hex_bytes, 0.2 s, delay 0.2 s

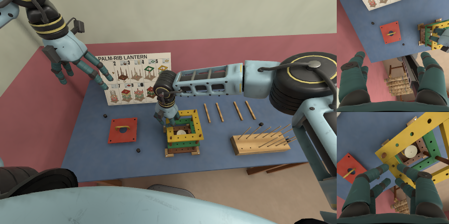R -6 520 295, 0 100 0, 86 0 -50, 15, tips 19 -16 131, 19 16 131, -19 12 131, -19 -13 131. L -248 285 306, 0 100 0, 98 0 -17, 112, tips 19 66 131, 19 -66 131, -19 -66 131, -19 66 131. Base. Camera 720, 0 84 55, 100 0 0

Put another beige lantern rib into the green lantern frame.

8498C779A800800800EAB80080080080080F7FF8008107F98007F87F9800800800800800800000800800800800800800800800800800800800800800800
